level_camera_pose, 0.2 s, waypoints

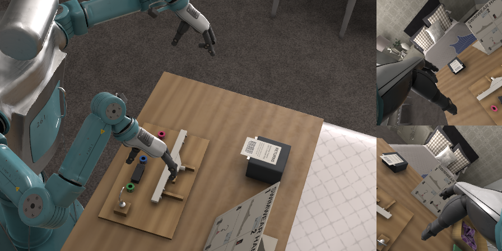R -16 1273 993, 0 100 0, 96 0 -30, 96, tips 15 -12 123, 21 106 124, 4 106 125. L 92 1205 1383, 0 100 0, -96 0 30, 82, tips 15 12 123, 18 -105 124, 4 -65 114. Base. Camera 1584, 5 74 67, 100 -6 0
R496818498500600500596500470096t500500500i500500500m500500500 L523801596500600500404500530082t500500500i500500500m500500500 B500500500

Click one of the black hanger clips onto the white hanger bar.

L523801596500600500404500529072i497500500m502521461 B499500500
